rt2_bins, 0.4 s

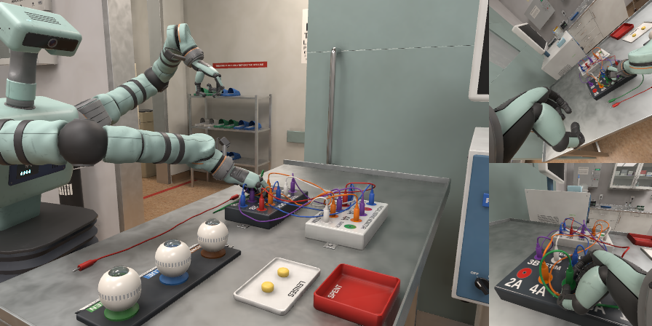R 675 158 898, 25 60 -76, 92 -39 0, 8, tips 14 24 90, 15 55 92, 6 36 62. L 479 303 1141, 0 0 -100, -100 0 0, 11, tips 14 -23 91, 14 -56 92, 5 -36 62. Base. Camera 907 -773 1194, -28 94 -21, 96 28 0

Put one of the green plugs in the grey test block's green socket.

0 129 127 139 90 143 149 231 128 128 128 128 128 128 128 128 128 128 128 128 128 128 128 220 128 128 128 128 128 128 128 128 128 128 128 128
